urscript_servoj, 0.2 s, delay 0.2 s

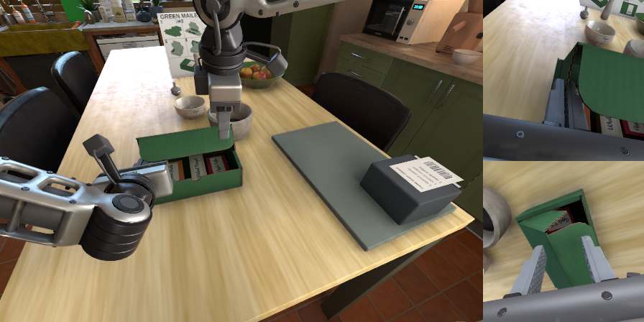R joints 127 23 -117 95 -67 71 -19, 476 -77 178, 20 3 -98, -97 13 -20, 46. L joints 106 23 -128 129 -163 91 127, 481 93 105, 94 3 -34, 3 -100 1, 1. Torso joints 444. Base. Head -15 42. Camera 121 -22 398, 72 -19 -67, -26 -97 0
servoj([2.2083, 0.4014, -2.0427, 1.6665, -1.1697, 1.2413, -0.3403]) # right
rq_move(149) # right
servoj([1.8502, 0.4030, -2.2303, 2.2552, -2.8513, 1.5888, 2.2117]) # left
rq_move(252) # left
set_torso([0.444])
set_base([0.000, 0.000, 0.0000])
set_head([-0.2622, 0.7346])

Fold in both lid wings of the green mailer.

servoj([2.1029, 0.2691, -1.9998, 1.4517, -1.0735, 1.3619, -0.5457]) # right
servoj([1.8494, 0.4058, -2.2297, 2.2551, -2.8540, 1.5852, 2.2150]) # left
rq_move(255) # left
